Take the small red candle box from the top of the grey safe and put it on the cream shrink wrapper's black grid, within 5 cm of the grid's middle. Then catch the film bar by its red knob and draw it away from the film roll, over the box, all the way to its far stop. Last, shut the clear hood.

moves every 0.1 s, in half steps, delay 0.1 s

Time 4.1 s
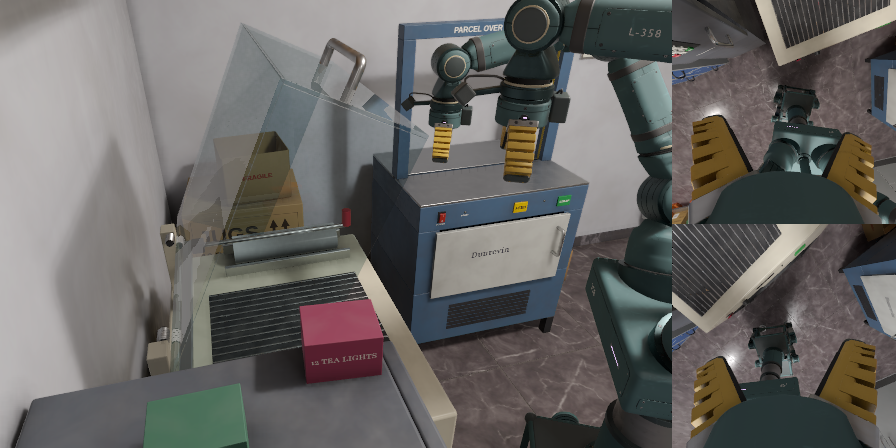C529 R558600513500600500525500597087e641539514 L564569419500600500525500597087e634530373

hold
L494502495500498503500
L486504486500496506500
L472506468501494508500
L456510452501490514500
L441512439502486520500
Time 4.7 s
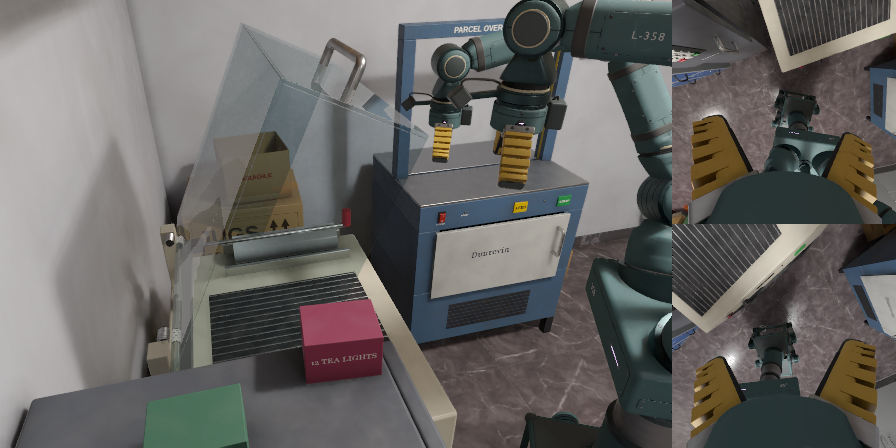C529 R558600513500600500525500597087e641539514 L559570414495600500521501598087e635530372

L435510429500484521500
L431506423500484521500
L433504424502488520500
L433502424501488517500
L433502424500488516500
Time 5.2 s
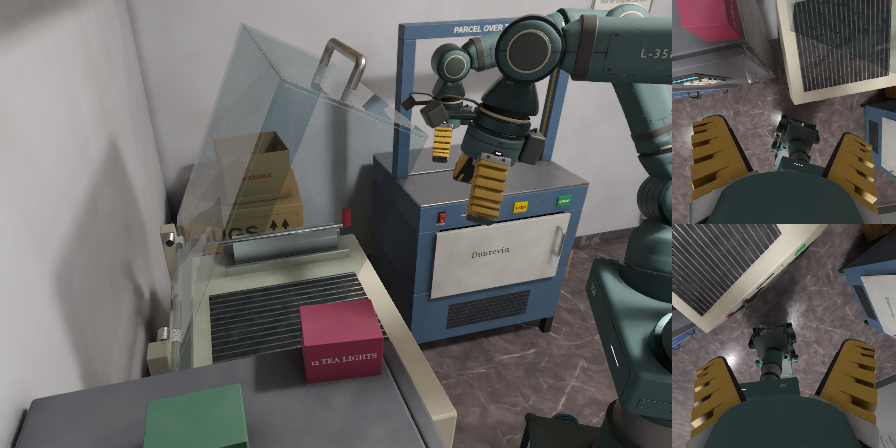C529 R558600513500600500525500597087e641539514 L541572394477597500508502600087e634531370

L429506423500488518500
L429514429500488518500
L427520435500486518500
L421528438502486520500
L425532446502488520500
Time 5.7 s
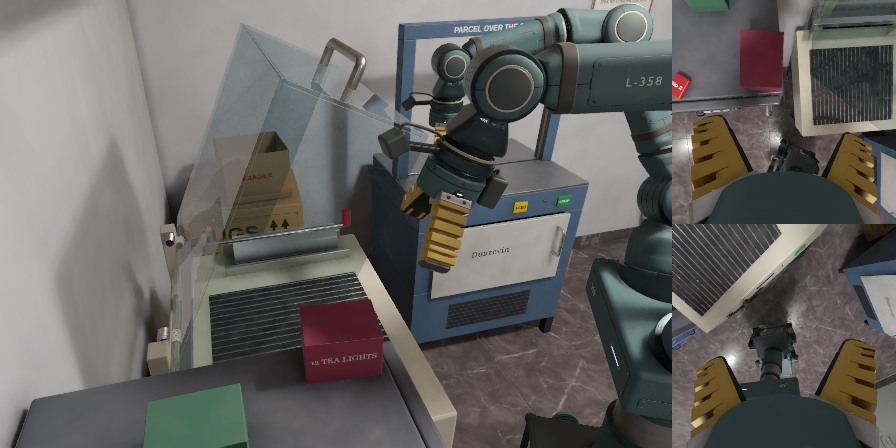C529 R558600513500600500525500597087e641539514 L521576374462592496495502600087e625533371

L431532452501488517500
L448524466501490514500
L466518479499494510500
L482510490500496506500
L494504498500498503500
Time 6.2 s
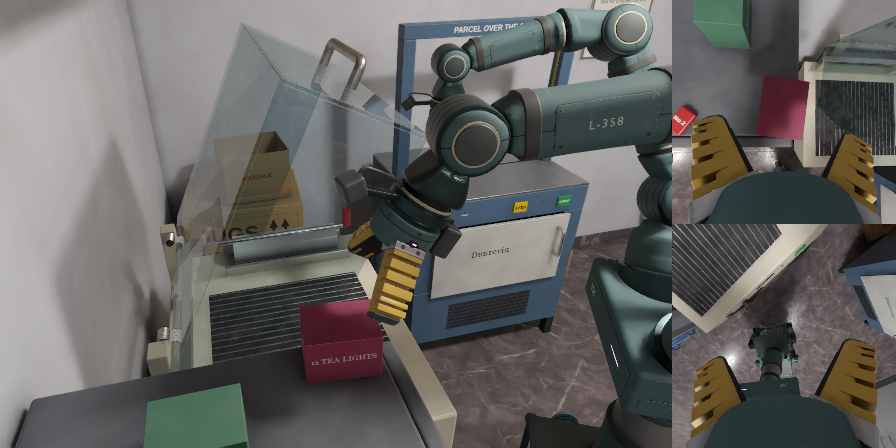C529 R558600513500600500525500597087e641539514 L507582364451587493486500599087e615537372

hold
hold
L499500502
L494506500
L490516499
L484530497
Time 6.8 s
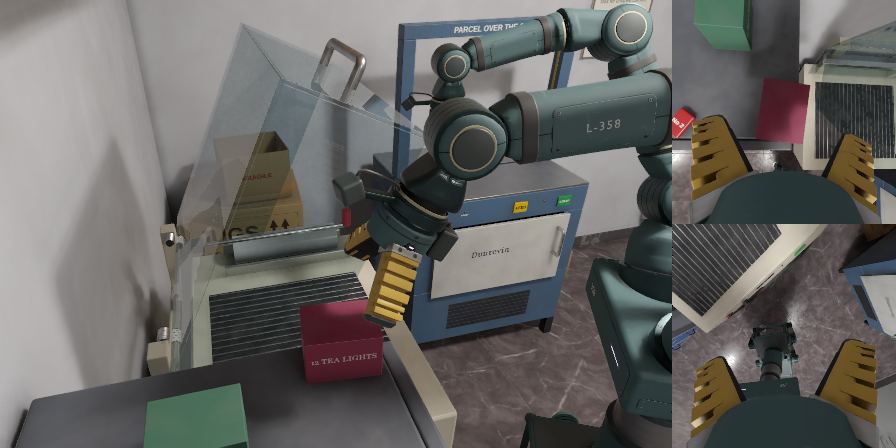C529 R558600513500600500525500597087e641539514 L506583364451587493486500599087e614538372

L478542495
L475544495
L476542498
L483530499
L490520499
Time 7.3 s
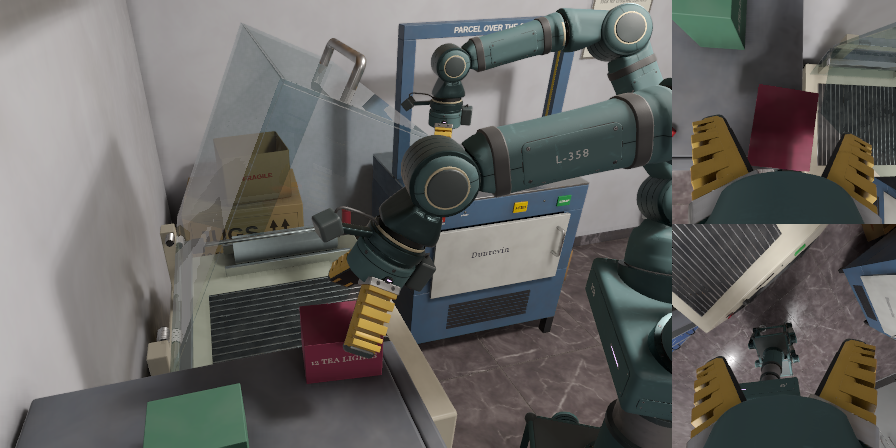C529 R558600513500600500525500597087e641539514 L500593363451587493486500599087e608541373

L496508499
hold
hold
L500498500500500500477
hold
L500500500
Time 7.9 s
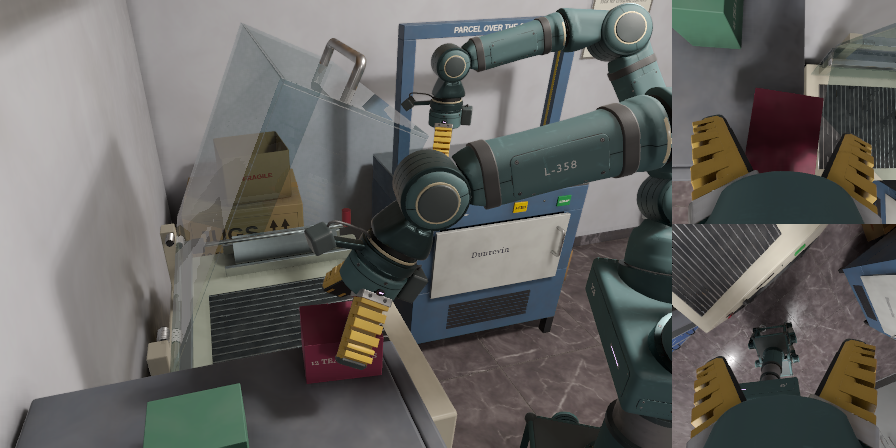C529 R558600513500600500525500597087e641539514 L499596362451587493486500599087e606542373

hold
hold
hold
hold
L502492501500500500493
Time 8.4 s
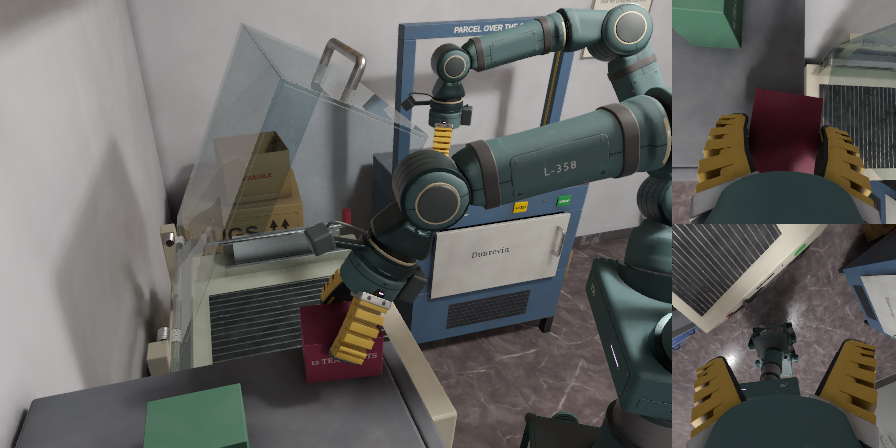C529 R558600513500600500525500597087e641539514 L499596362451587493486500599066e606542373

L502482501500500500504
L506470502
L512464502
L513468503
L509478502
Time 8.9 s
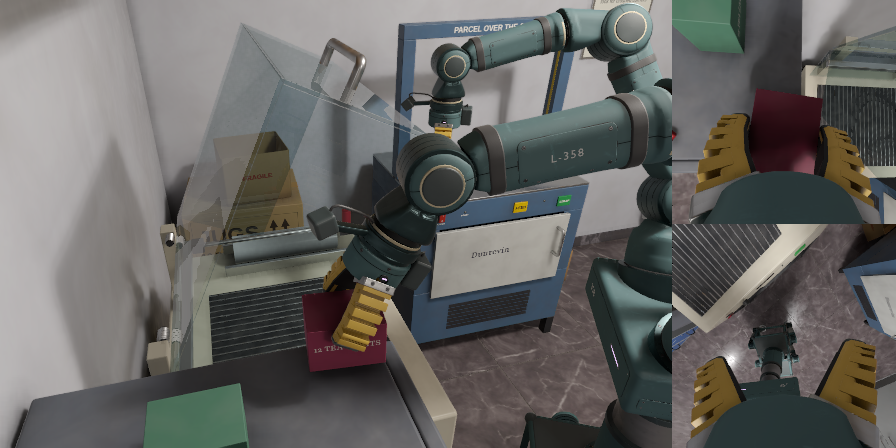C529 R558600513500600500525500597087e641539514 L500591363451587493486500599065e608541373

L504490501
hold
hold
hold
L500500500
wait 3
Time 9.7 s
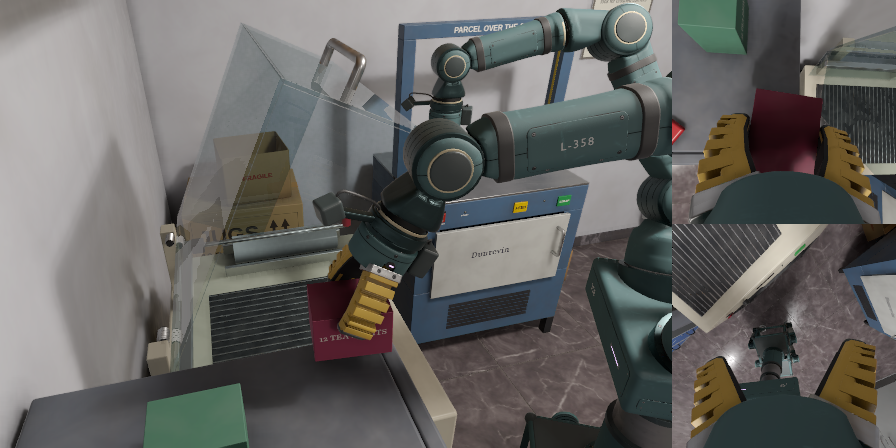C529 R558600513500600500525500597087e641539514 L501588363451587493486500599065e610540373

L513496506
L528492513500502500500
L552484526
L571482537500502500500
L583484550500504500500
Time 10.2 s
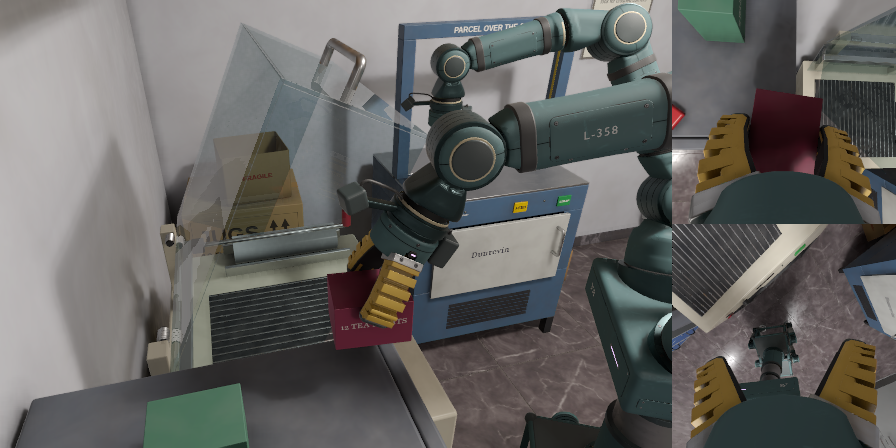C529 R558600513500600500525500597087e641539514 L507587366450587493487500599065e616537372

L587490558
L582500567501504498500
L574512574501504498500
L560530580500504500500
L542546583500504500500
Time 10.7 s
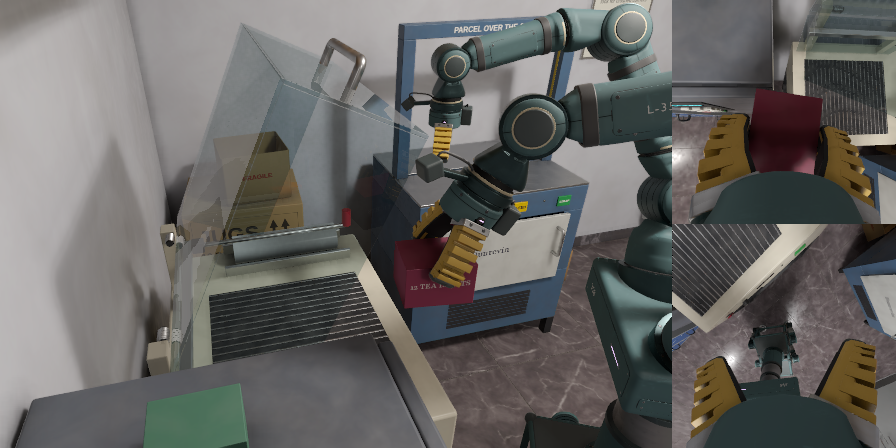C529 R558600513500600500525500597087e641539514 L531586385450586495490500600065e636532367

L521560583500504497500
L504570582
L486574572500504500500
L477578567
L467580561
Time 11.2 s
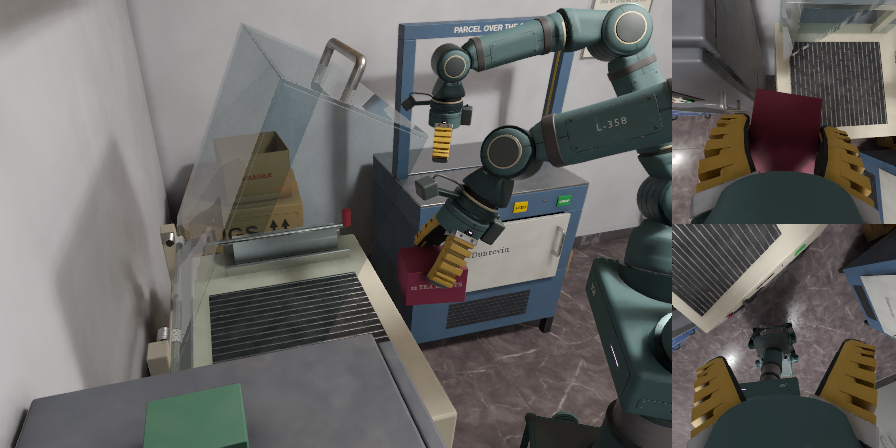C529 R558600513500600500525500597087e641539514 L534603405450587496493500600065e630532372

R499502502 L461582558500502500500
R490506505500498500500 L456580555
R481514510500494503500 L452580554502502501500
R464528517500490506500 L452578554
R448540524501484508500 L449578554500502500500
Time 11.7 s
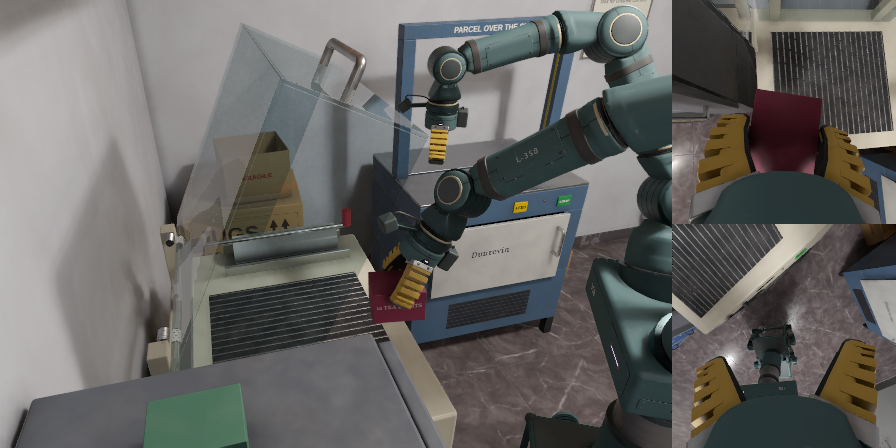C529 R556602514499600500523500597087e640539514 L523625421450587497495500600065e610537387

R433548529499480510500 L446574554
R426552534498480512500 L443574554502502501500
R426556534500480513500 L442572556500504503500
R427554533501478511500 L442568556
R426554534501478511500 L438564557500502500500
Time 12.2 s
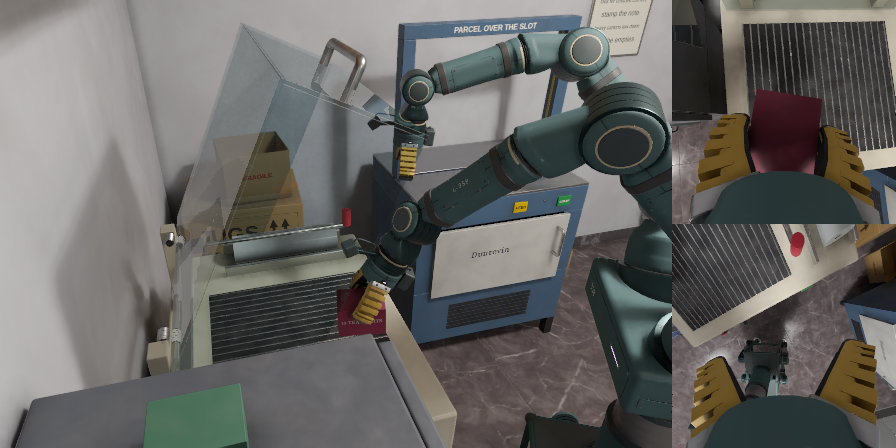C529 R538615522490600499506502600087e626550517 L508646436450586499497500600065e591551405

R426554534500480513470 L435560558500504500500
R428556536500480513500 L431556557
R429554534500478513500 L429552558502504501500
R426556534500478513500 L424546561502504501500
R429558531501480511500 L421540559500504503500
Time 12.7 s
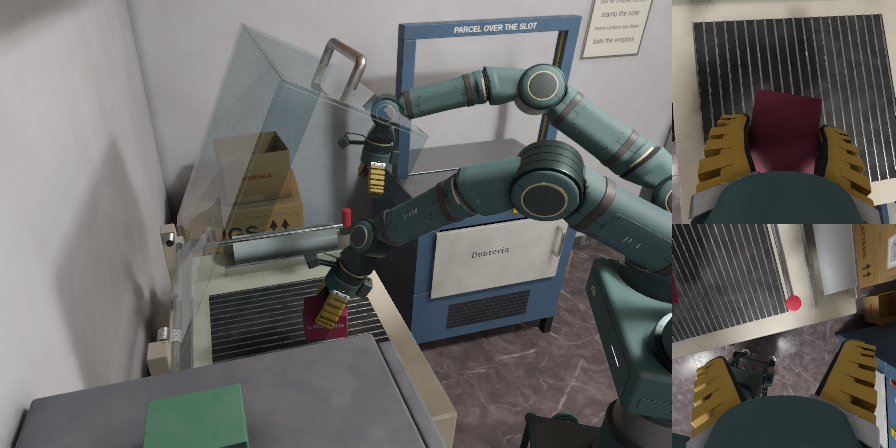C529 R516632533480598495483501599085e610569521 L489665454450587500500500600065e576575416

R443568520501486508500 L430546551499504502500
R461576509500494506500 L445552537500504500500
R474568499 L470550519
R485556495 L489544504
R491540495 L496532499500500503500
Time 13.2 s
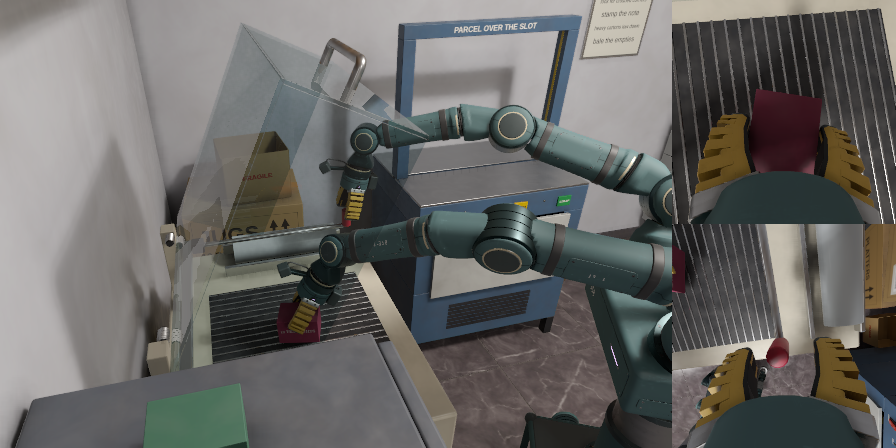C529 R504650536475597493475500597058e598591521 L475678464450587502503500600065e569605425

R493526499 L498522499500500503519
R497514500
L501502498
hold
hold
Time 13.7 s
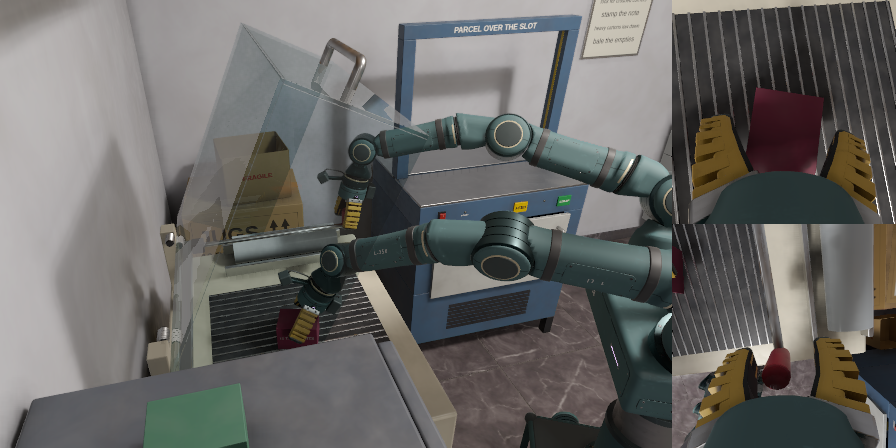C529 R503655535475597493475500597058e596595520 L475682464449586502503500600086e568609425

hold
hold
hold
R501496496500498500460 L506488500
R505492491500498500460 L514474499
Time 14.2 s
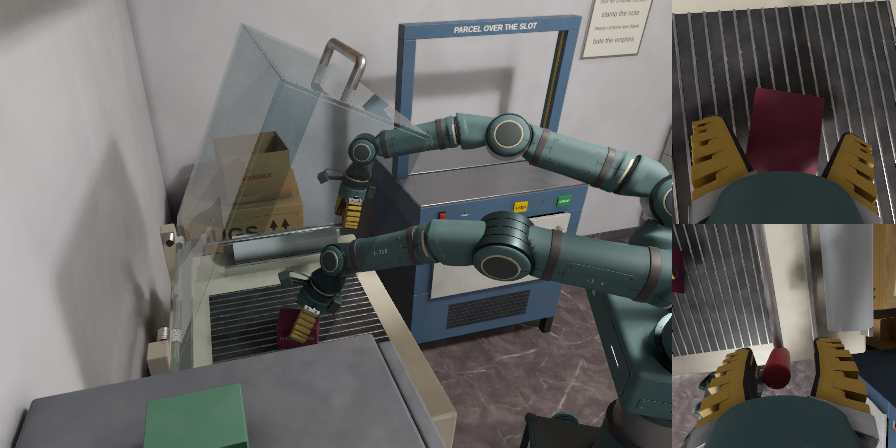C529 R503655535475597493475500597058e596595520 L475682464449586502503500600087e568609425

R505492494500500500460 L528448501497504500500
L538428501492508501500
L543414502485512503500
R500500500500500500460 L544410504476516503500e533408499
R500500500500500500472 L547404506476518503500
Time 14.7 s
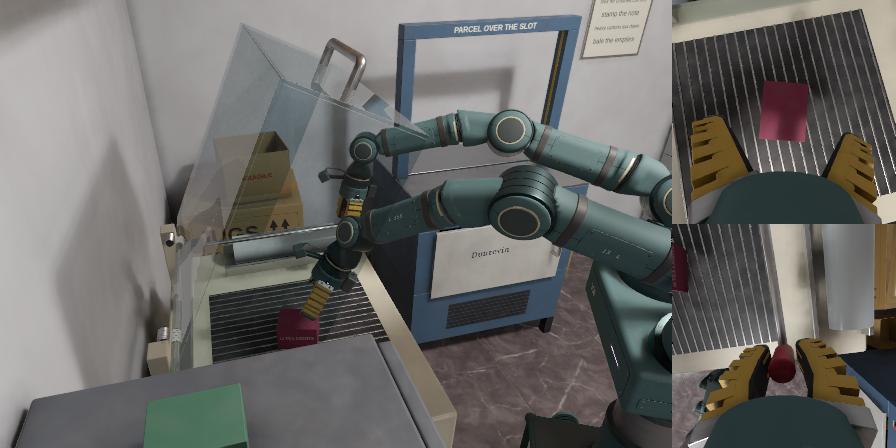C529 R503654534475597493474500597021e597593520 L484665465448585498511508599087e573588424

L549404505476520503500
L549408505476518503500
L549406507479516503500
L549406510482516503500
L550406509480516502500
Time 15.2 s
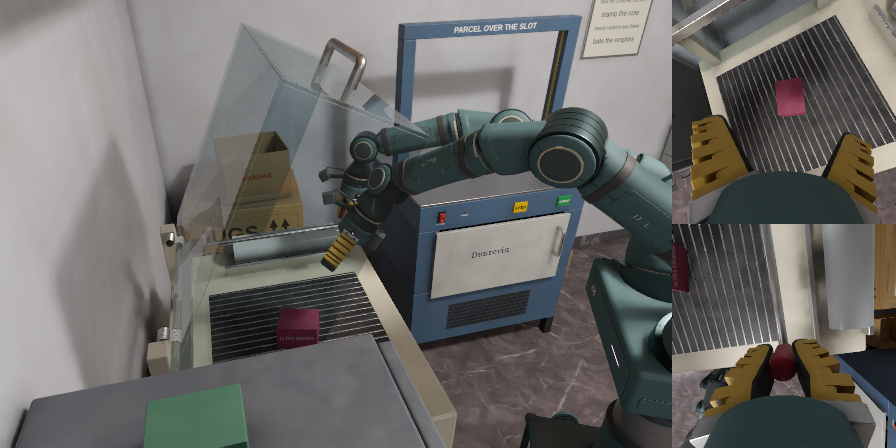C529 R504653534475597493474500597018e597593520 L498638466443582490526529592087e584565423

L550408509480514502500
R498504499 L552408510482512503500
R502504488 L552410510485512503500
R506504471 L553408511485512503500
R514504441 L552410510486510501500
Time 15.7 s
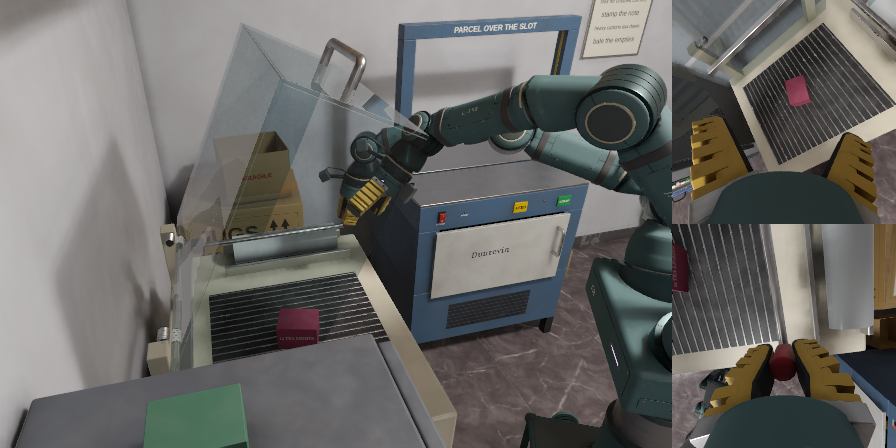C529 R504653533475597494474500597017e597592520 L512613469439578485537544582087e598549420

R520504415 L553410509487510502500
R526504396 L555408510487510502500
R527504389 L553410509487510502500
R528504387 L546406508487510502500
R528502387 L542406507485512503461
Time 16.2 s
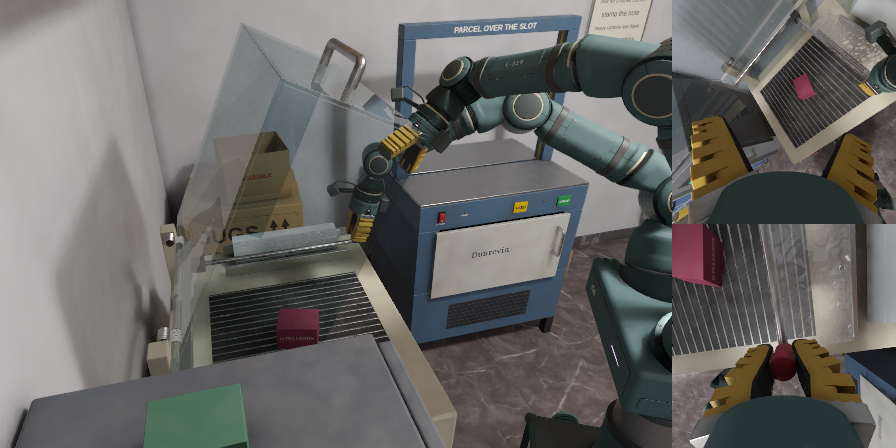C529 R509654513474596494475500597018e601578515 L526590471436575483543554573087e610539415

R529502386 L536402504483514501500
R529502386e502470454 L527396499482514503500
R528502387e502476454 L511398493479516506500
R529502386 L498396493476520506500
R528502387 L482398487475520505500
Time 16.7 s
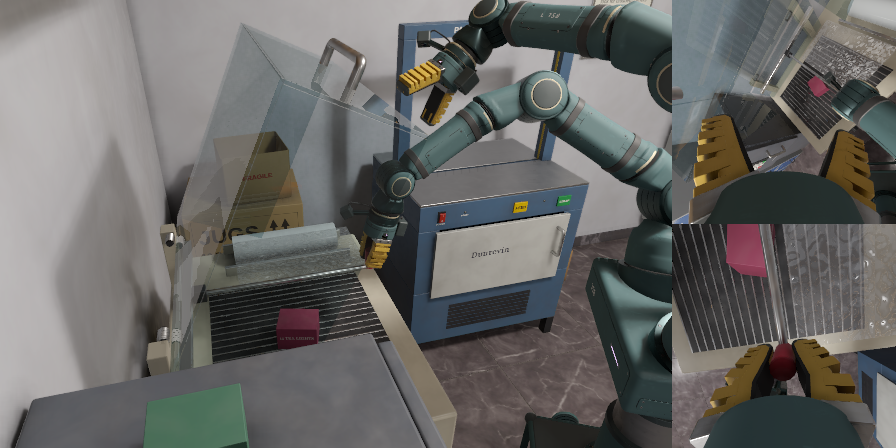C529 R517654485475596494475500597018e602568504 L535562472431570480550566556081e617535413

R528502390 L467404483474522506500
R528502387 L450412478474522506500
R529502386 L434424475474522506500
R529502386 L421448472476520506500
R528502387 L417474471479516506500
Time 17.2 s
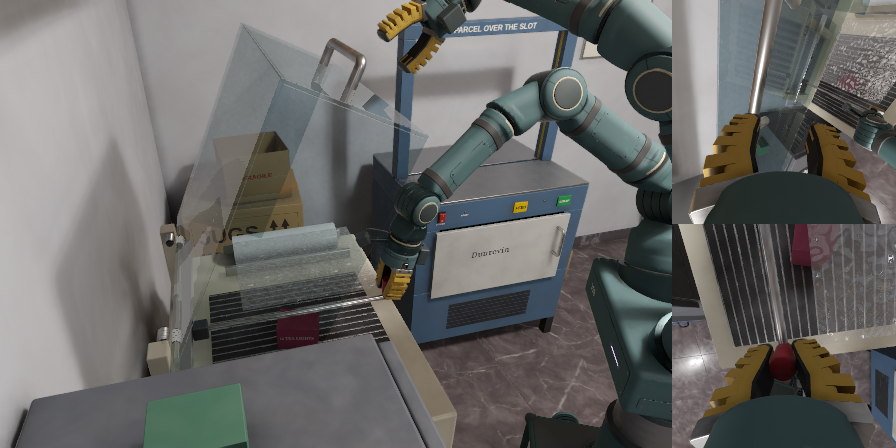C529 R525654454475596494475500597018e603563488 L523535467423560479556579524049e613538419

R528502390 L423506476
R527502397 L437528481496502502500
R523502412 L455528488
R519502432 L471520491
R512502452 L487508497
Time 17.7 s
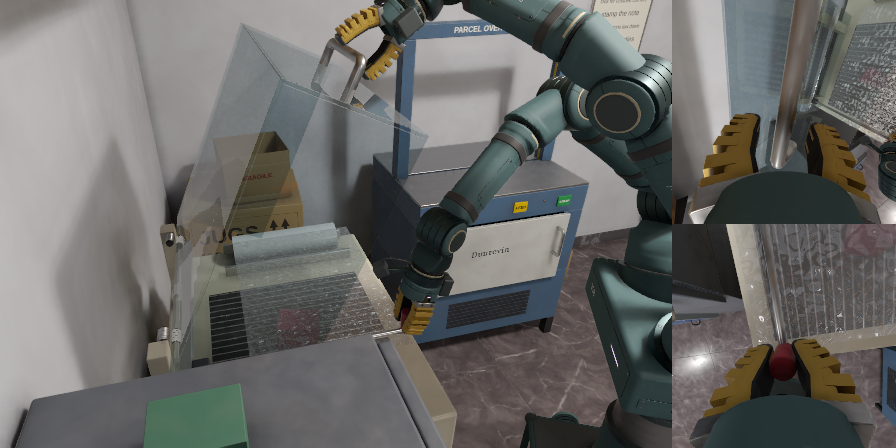C529 R531654429475597494475500597018e605562471 L506538462421558478556582515049e603546423

R508502462 L496504499
R509502468500498500500
R508502472
R504502480
hold
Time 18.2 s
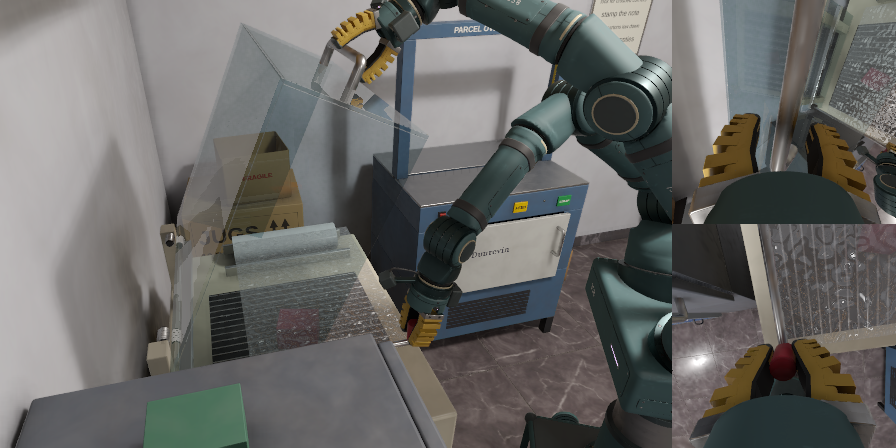C529 R533654423475597494475500597018e605562466 L505538461421557478555582515049e602547423

hold
hold
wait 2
L500500494
hold
hold
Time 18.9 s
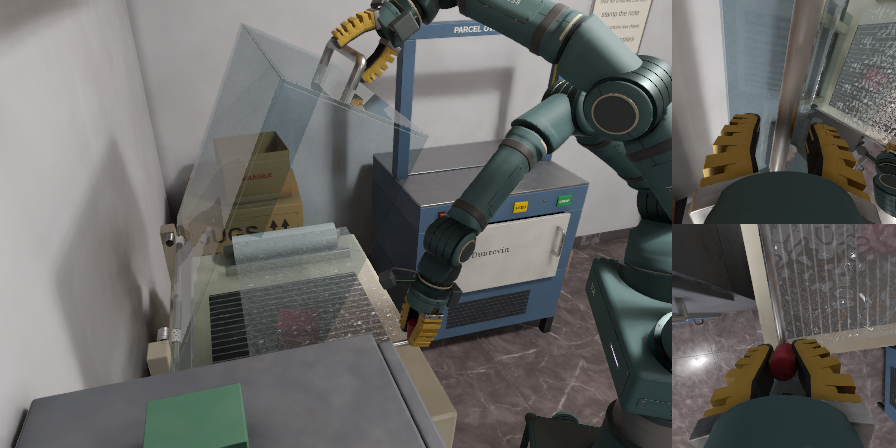C529 R533654423475597494475500597018e605562465 L505538462421557478555582515049e602547423

hold
R503502484498498499531 L498500496500500500460
L498500496500500500460
L500500497500500500460
L500500497502500501460
R503502487500498500500 L501500496502500501481
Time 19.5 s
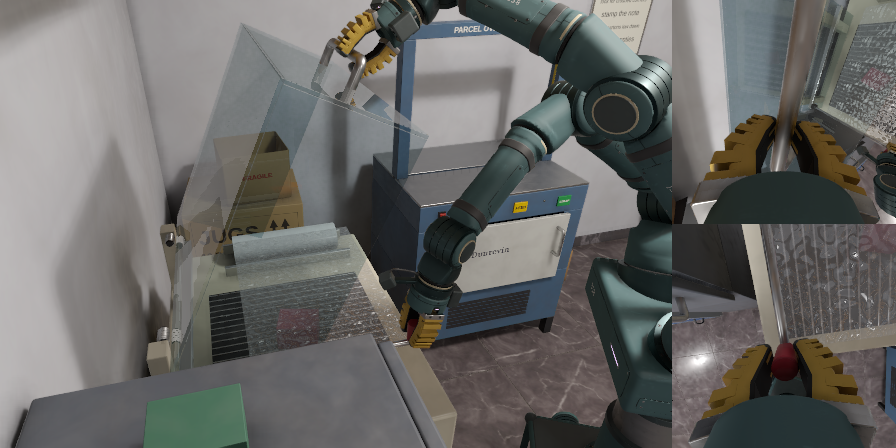C529 R533654422475597493475500597031e605562466 L505538461421557479555582515013e602547423

L503500497500500500500
hold
hold
R502498501500500500540
R503486503500500500540
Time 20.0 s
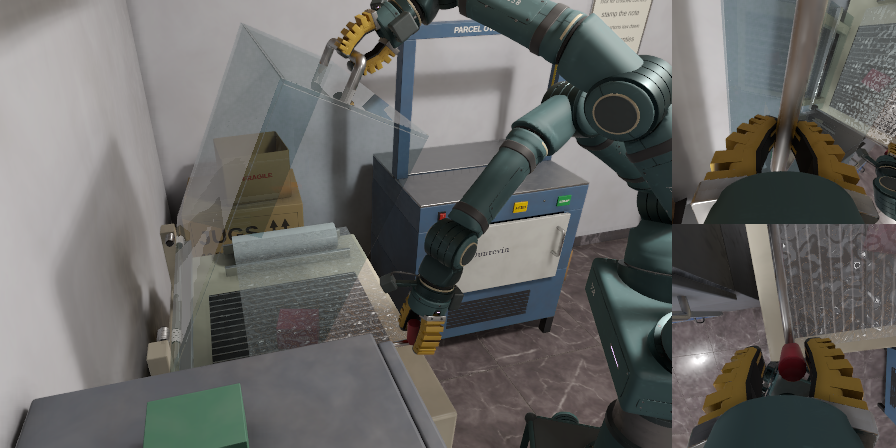C529 R533654421475597493474500597045e605563465 L505538461420557479555582515013e602546422

R508472506500500500540 L503500497
R514450517500502500540
R518432534502502501521
R522440563502502501500
R526458590
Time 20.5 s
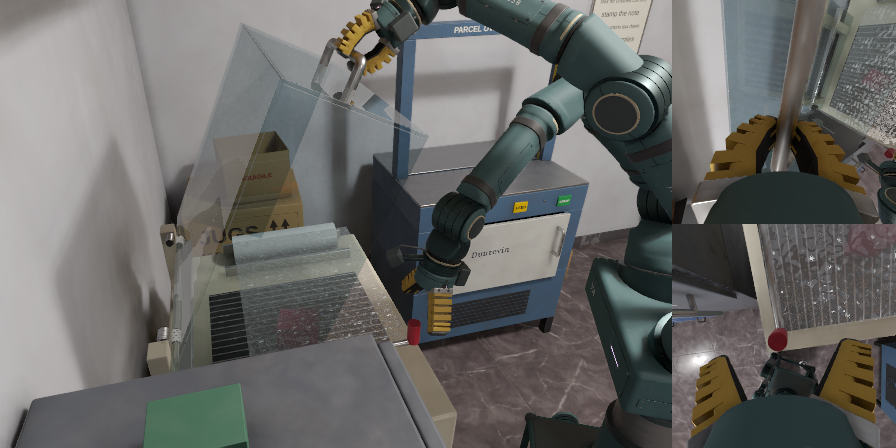C529 R537642427474596494475499597085e610555469 L505538461420557479555582515013e602546422

R525472600
R525478603500502500500
R524486604 L511508499
R523494606 L521518503
R520502603 L540540508499500502500
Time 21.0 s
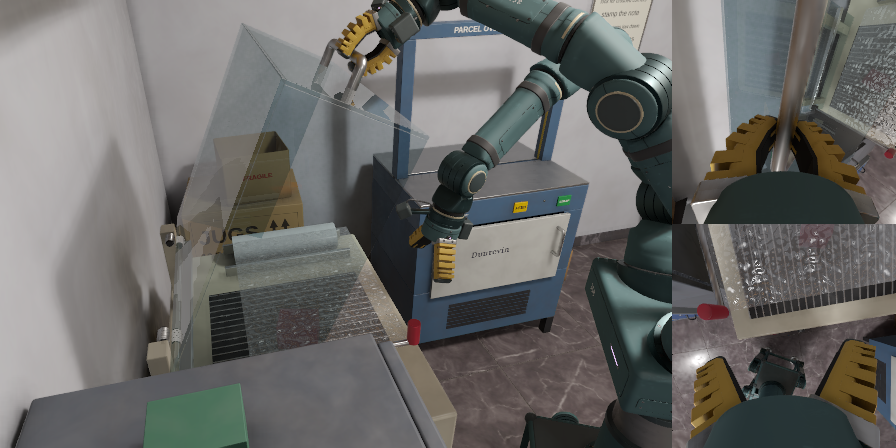C529 R543636453474596494477499597087e620545487 L505539461420556479555583515013e603546422

R518508602501502498500 L558558512499500504500
R518512605 L569574514499500504500e546462452
R517514606 L571582516497500503500e539470460
R516512605 L569586514497500503500
R517510604500502500500 L565588513497500503500
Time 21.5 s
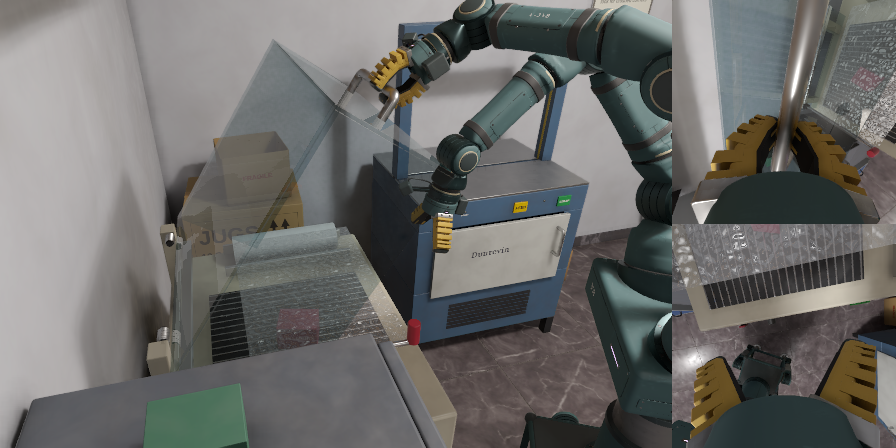C529 R548639485475597495477499597087e627543504 L521555465417551478550586514013e614536411

R518508605 L562592513497500503500
R517506604 L558596512497498503500
R516504598 L556600511497498503500
R514500585500502500500 L551598512497500503500
R511498564 L549604510497500503500
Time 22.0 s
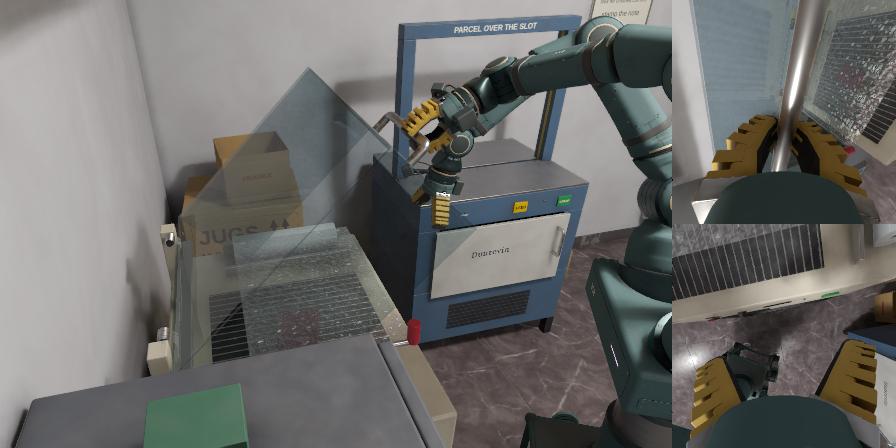C529 R552640513475597495478500598087e633544517 L535579469414546477544589513013e620533410

R508498541 L545606509497500503500
R503500518 L540608508497500503500
L536606507497500503500
R498500499 L532608506497500503500
L529610506497500503500
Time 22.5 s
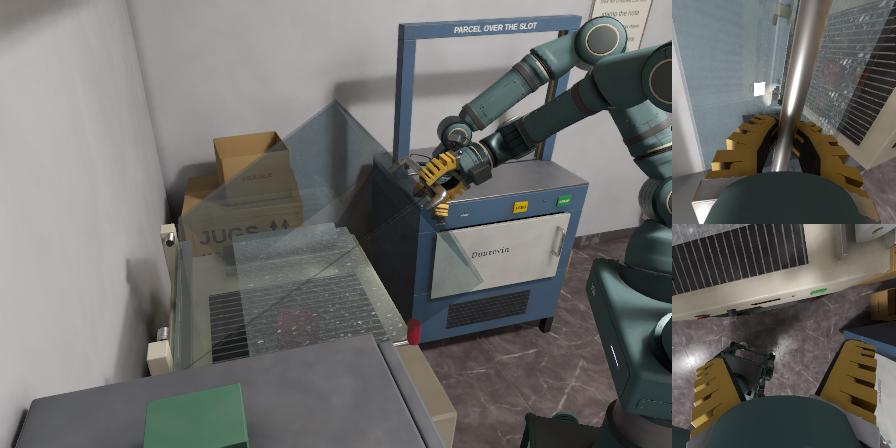C529 R554640521475597495479499598087e636545521 L545605472412541477539591511013e619536419

L525608505498500506500
L520610504
L516612503497500503500
L512612502499502504500
L510612501499502504500
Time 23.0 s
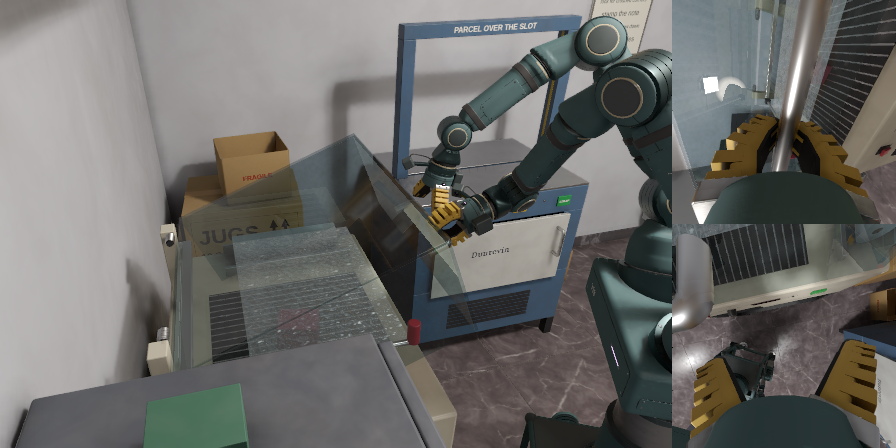C529 R554640520475597495479499598087e636545521 L549630473410535475534594509012e613546437

L506612500499500504500
L501612498499500504500
L498612499499500504500
L494608498499500504500
L493602496499502504500
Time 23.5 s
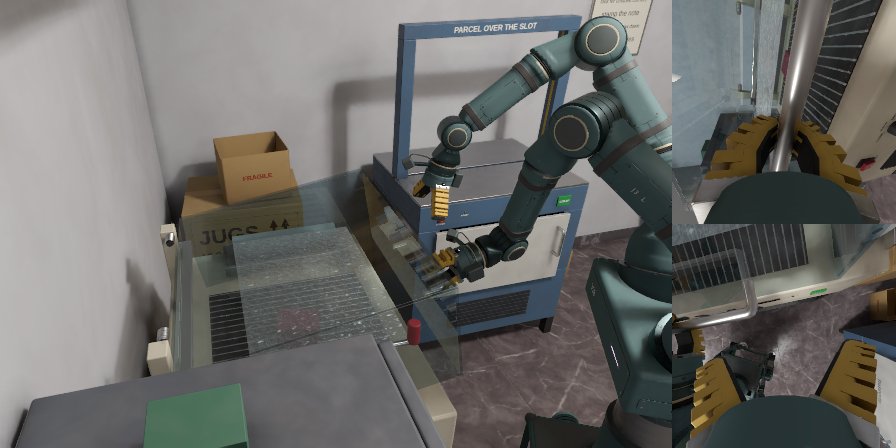C529 R554640520475597495479499598087e636545521 L548661473408529475527596508009e606566454

L494582498
L497560497500500500500
L501544498
L501536498
L503532500498500499500
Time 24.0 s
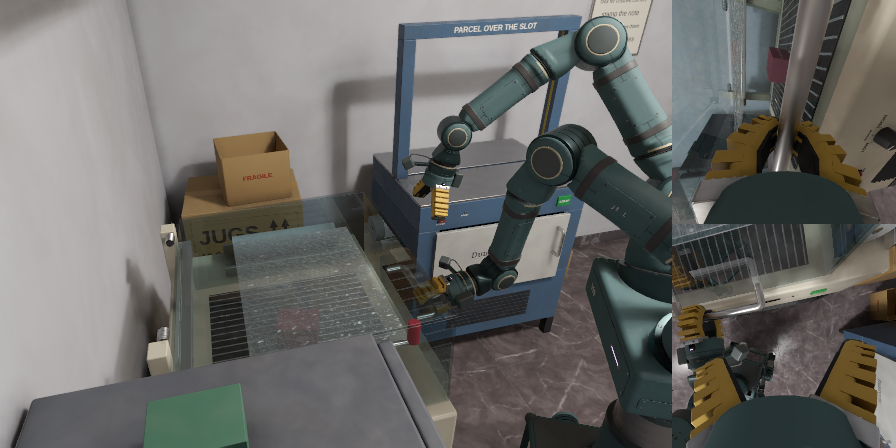C529 R554640520475597495479499598087e636545521 L545677472407525475524597507007e601583461

L503528500
L506522500
hold
hold
hold
L510510501501502498527
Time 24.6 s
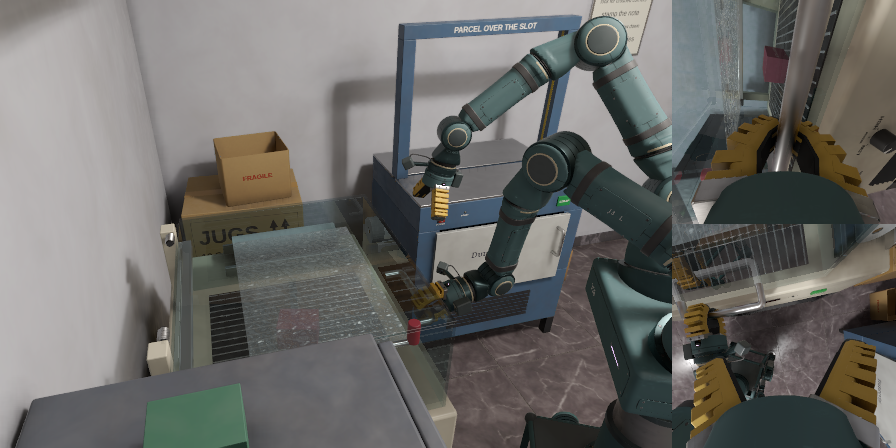C529 R554640520475597495479499598087e636545521 L544680471407525475524597507007e600587462

hold
hold
L507510501498500499500
L503506500
hold
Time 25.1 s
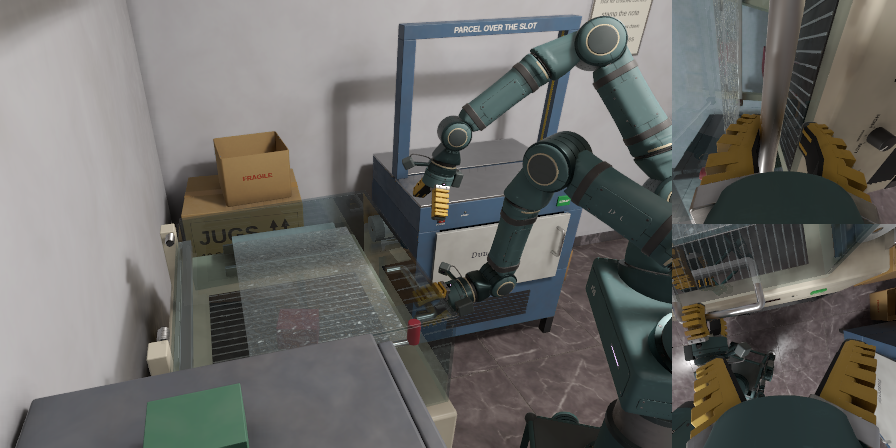C529 R554640520474597495479499598087e636545521 L545680472406525475524597507039e601587463

L504506501501500498540
L512502502501500498540
L522496505500500500523
L538492508
L552488513
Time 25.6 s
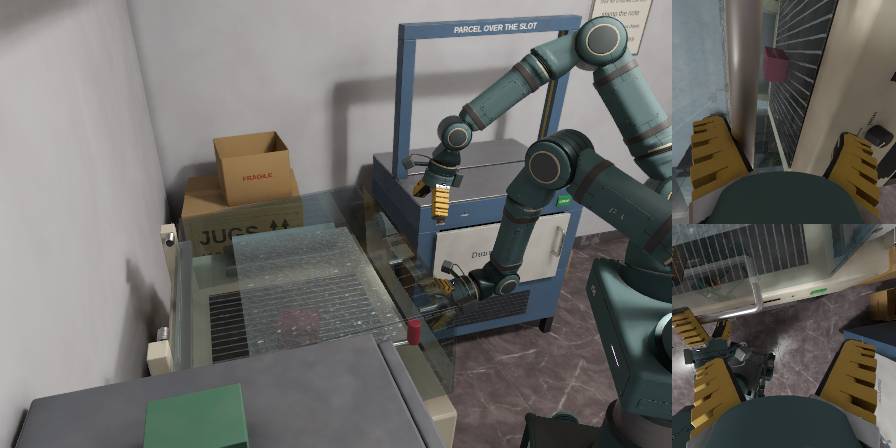C529 R554640520475597495479499598087e636545521 L548679472406525475524597507087e602586463

L558486515
R502500501 L551490514
L533496510500498500500
L515496505
hold
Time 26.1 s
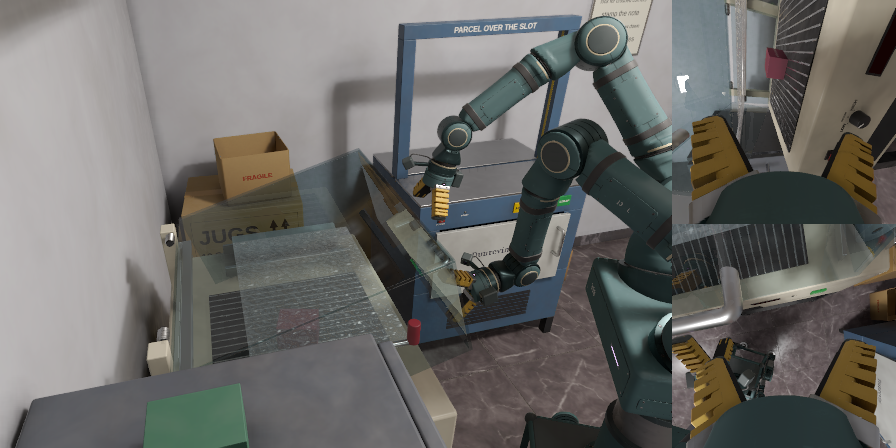C529 R554640521475597495479499598087e636545521 L560676475407525475525597507087e608582466

L503498500
hold
hold
hold
hold
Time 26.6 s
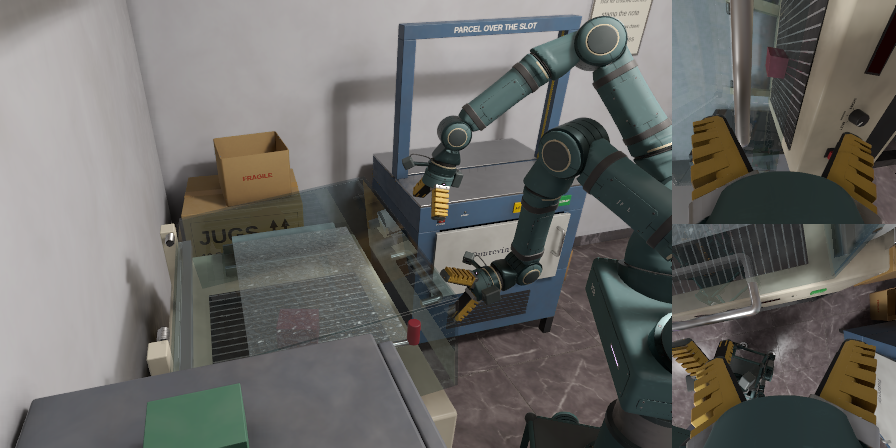C529 R554640521475597495479499598087e636545521 L560675475407525475524597507087e608581466

L500500503
hold
hold
hold
hold
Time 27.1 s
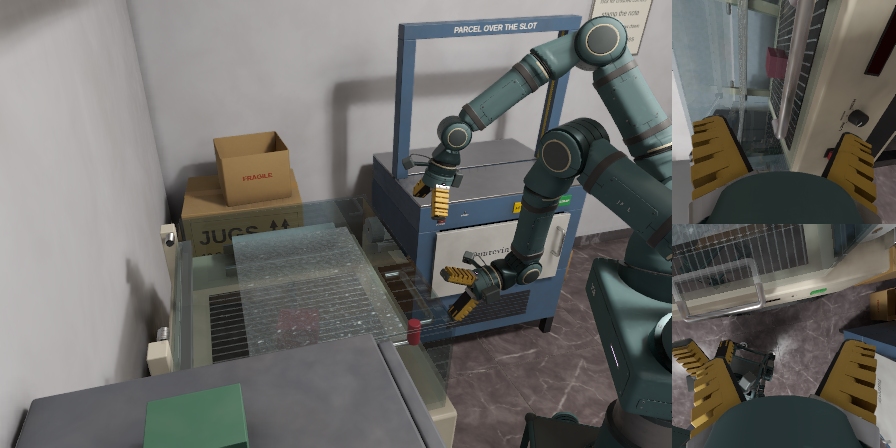C529 R554640521475597495479499598087e636545521 L561675476407525475524597507087e608581466

hold
hold
hold
hold
hold
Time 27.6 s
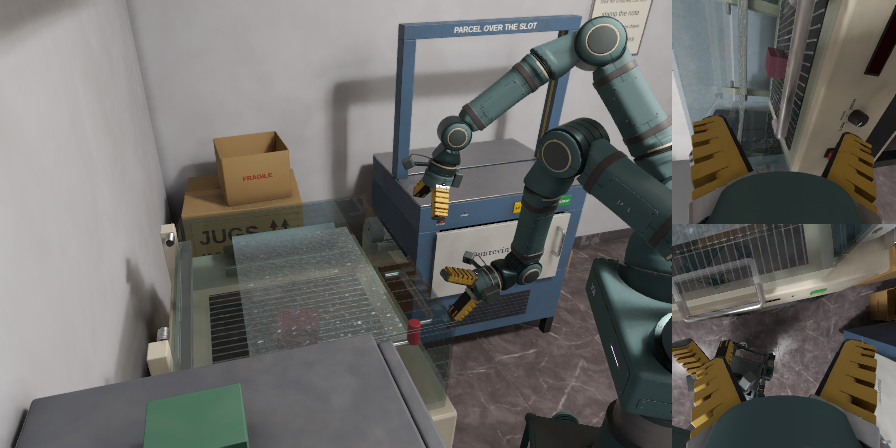C529 R554640521475597495479499598087e636545521 L561675476407525475524597507087e608581466

done
